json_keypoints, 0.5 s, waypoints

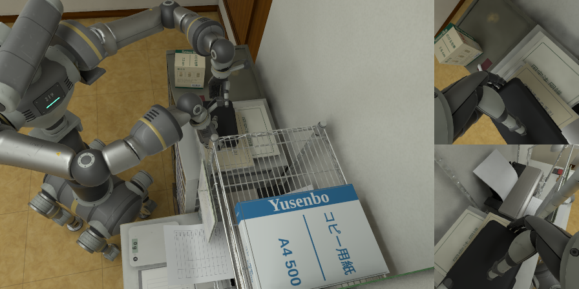R 528 278 1248, -2 67 -74, 69 -53 -50, 81, tips 13 -10 103, 18 89 104, 3 91 105, -11 90 102, -24 88 86. L 473 388 1253, 48 -50 -72, 50 -52 69, 81, tips 13 10 103, 18 -89 104, 4 -91 105, -10 -90 102, -24 -88 86. Camera 761 -248 2171, -20 45 -87, 83 55 10
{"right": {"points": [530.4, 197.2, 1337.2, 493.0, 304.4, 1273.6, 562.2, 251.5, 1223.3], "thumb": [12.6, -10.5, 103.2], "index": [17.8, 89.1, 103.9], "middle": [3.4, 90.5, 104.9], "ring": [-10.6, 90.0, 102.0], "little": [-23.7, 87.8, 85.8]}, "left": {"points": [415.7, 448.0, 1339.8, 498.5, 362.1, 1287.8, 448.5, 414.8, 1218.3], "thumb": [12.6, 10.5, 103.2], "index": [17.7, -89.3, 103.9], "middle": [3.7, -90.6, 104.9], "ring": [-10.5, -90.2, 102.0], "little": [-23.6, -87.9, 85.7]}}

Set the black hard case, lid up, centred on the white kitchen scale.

{"right": {"points": [421.1, 120.2, 1377.4, 418.2, 231.6, 1313.2, 464.7, 167.0, 1265.8], "thumb": [12.5, -10.3, 103.3], "index": [16.9, 82.4, 105.8], "middle": [3.7, 82.6, 106.1], "ring": [-9.8, 87.7, 102.8]}, "left": {"points": [388.1, 388.2, 1380.3, 440.2, 283.5, 1326.6, 411.2, 343.1, 1262.0], "thumb": [12.6, 10.3, 103.3], "index": [17.4, -80.2, 105.8], "middle": [2.7, -83.1, 106.9], "ring": [-10.5, -86.9, 102.8]}}
